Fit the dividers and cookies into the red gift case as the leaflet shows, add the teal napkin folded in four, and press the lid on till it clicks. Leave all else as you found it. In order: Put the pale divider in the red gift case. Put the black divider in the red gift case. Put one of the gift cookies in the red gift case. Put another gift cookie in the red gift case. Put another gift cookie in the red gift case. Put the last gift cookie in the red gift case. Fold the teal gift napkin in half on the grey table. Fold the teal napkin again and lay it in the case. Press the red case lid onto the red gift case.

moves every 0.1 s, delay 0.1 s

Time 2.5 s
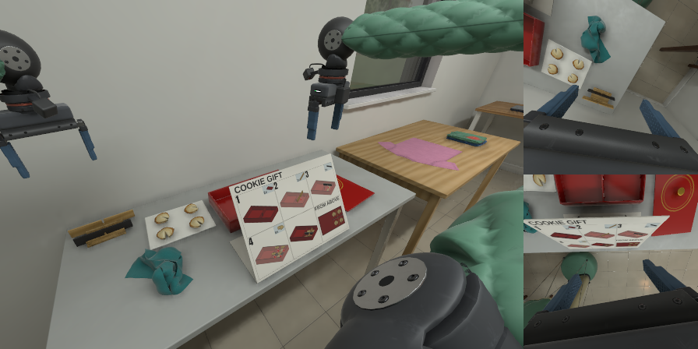C531 R542554394500600500572500570110e645493320 L385561360500600500428500431110e334526246 E455530

R500478498e497481508 L500478498e502482505
R500477499e497481508 L500477499e502482506
R500478498e497482509 L500479499e502483506
R500478498e497481508 L500478498e502482505
R500478498e497481508 L500478498e502482505
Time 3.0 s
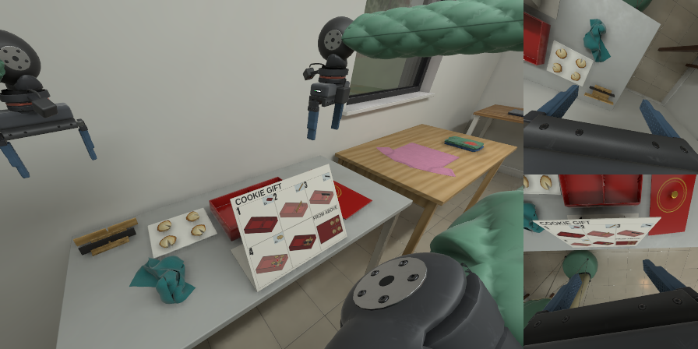C531 R542554394500600500572500570110e645492320 L385561360500600500428500431110e335525246 E455530

R500478498e497481508 L500478498e502482505
R500479498e497481509 L500479498e502483506
R500478498e497480509 L500478498e502482506
R500476498e497479508 L500477498e502481506
R500476498e497480508 L500477498e502480505
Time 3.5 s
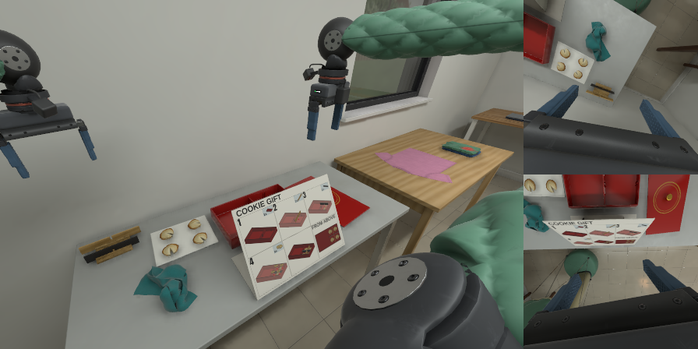C531 R542554394500600500572500570110e646494320 L385561360500600500428500431110e334526245 E455530

R500477498e497480508 L500477498e502481506
R500478498e497480509 L500478498e502482506
R500477498e497480509 L500478498e502481506
R500476498e497479509 L500477498e502480506
R500479498e497480509 L501478498e502481506
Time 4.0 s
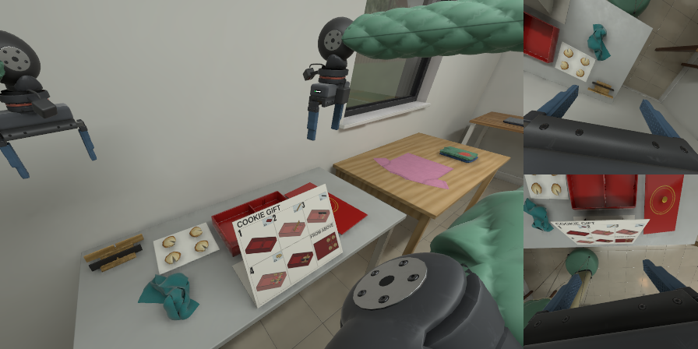C531 R542554394500600500572500570110e646494320 L385561360500600500428500431110e334526245 E455530

R500482498e497480509 L501481498e502483506
R500484498e497483509 L500485498e502486506
R500488498e497489509 L500489498e502491506
R500492498e497495509 L500492498e502496506
hold
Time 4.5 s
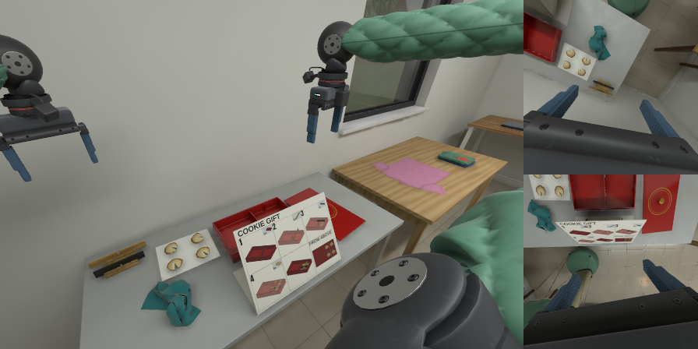C531 R542556394500600500572500570110e646493320 L385563360500600500428500431110e334526245 E455530

hold
hold
hold
B500499499
B500494496
B501488492
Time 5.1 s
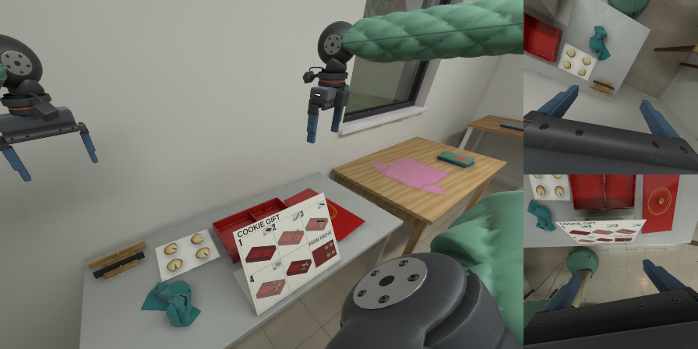C531 R542555393500600500572500570110e646493320 L385563360500600500428500431110e334526245 E455530

R503499501 B501482488
B501476483
B502470479
B502466475
B501462472
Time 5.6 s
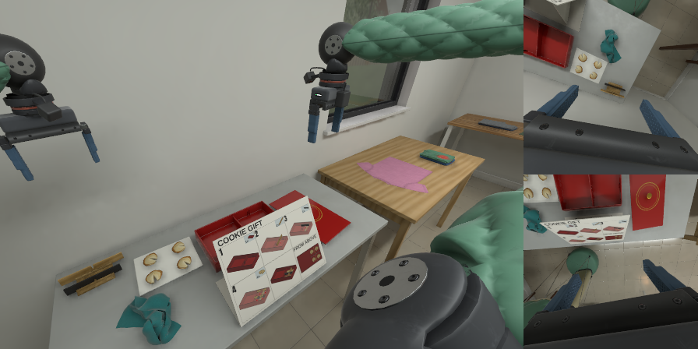C531 R543556394500600500572500570110e647493320 L386563361500600500428500431110e335525246 E455530

B501458470
R500497496 B502455468
B502454467
B502453466
B502451465
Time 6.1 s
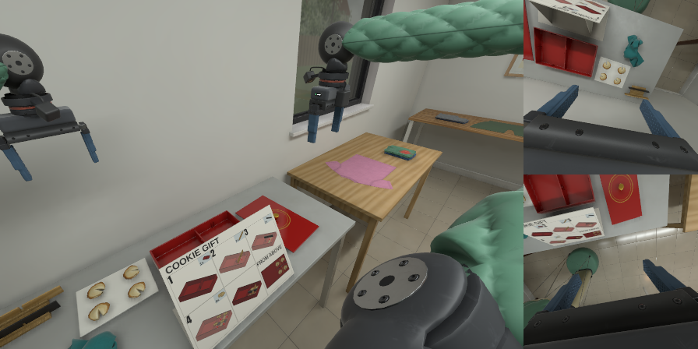C531 R542556394500600500572500570110e643493319 L386563360500600500428500431110e332525241 E455530

B502453467
B502455468
B501456468
B501460472
B502464474
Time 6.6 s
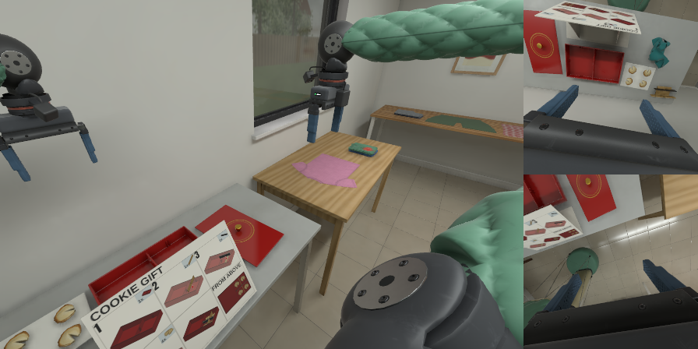C531 R542556393500600500572500570110e645493319 L385563360500600500428500431110e334525244 E455530

B502468477
B501473481
B501480486
B501485489
B500492494
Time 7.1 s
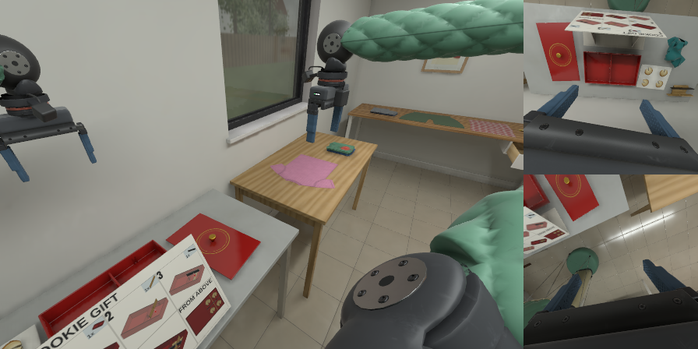C531 R541556393500600500572500570110e644492319 L384563359500600499428500430110e332526242 E455530

hold
hold
hold
hold
hold
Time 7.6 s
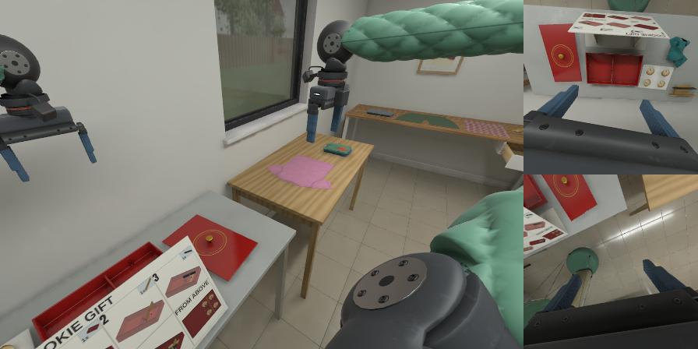C531 R542555393500600500572500570110e646493320 L385563360500600500428500430110e334526245 E455530

hold
hold
hold
hold
hold
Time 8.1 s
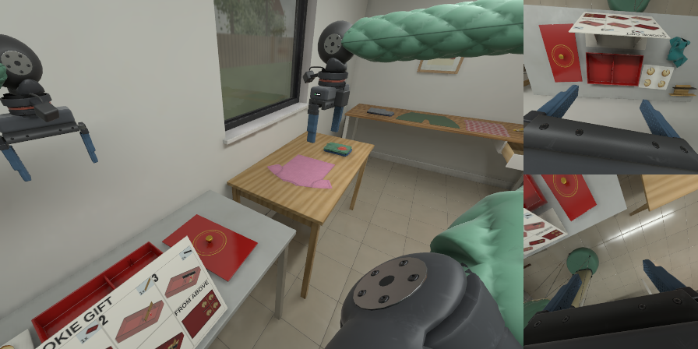C531 R542555393500600500572500570110e645493319 L385563360500600500428500431110e334526245 E455530

L484511488500494500496
L469523478500488500491
L460529472500485500500
L460528471500485500487
L461529471500485500500e486516470
